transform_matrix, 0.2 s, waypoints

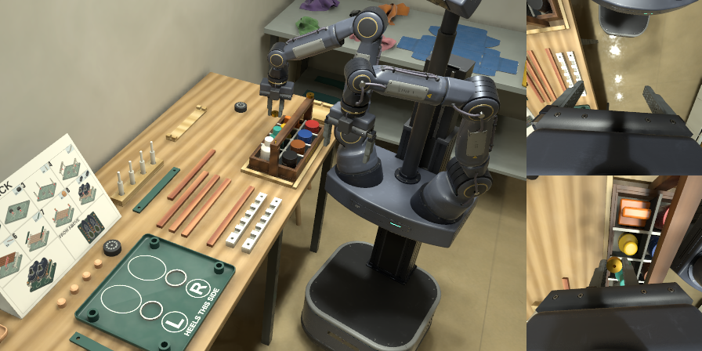R 98 -480 138, -1 -1 -100, -39 92 0, 27. L 370 -72 321, 0 0 -100, 0 100 0, 110. Base. Camera 1483 401 1175, -65 -43 -63, -58 81 5
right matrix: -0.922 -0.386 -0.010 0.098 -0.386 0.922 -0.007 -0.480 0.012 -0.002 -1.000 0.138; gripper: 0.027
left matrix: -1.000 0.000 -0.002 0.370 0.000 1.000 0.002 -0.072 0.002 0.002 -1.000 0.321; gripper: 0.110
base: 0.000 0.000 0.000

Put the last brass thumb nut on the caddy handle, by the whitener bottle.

right matrix: -0.677 -0.736 -0.002 0.143 -0.736 0.677 -0.003 -0.449 0.004 0.000 -1.000 0.157; gripper: 0.000
left matrix: -1.000 0.000 -0.001 0.370 0.000 1.000 0.001 -0.072 0.001 0.001 -1.000 0.321
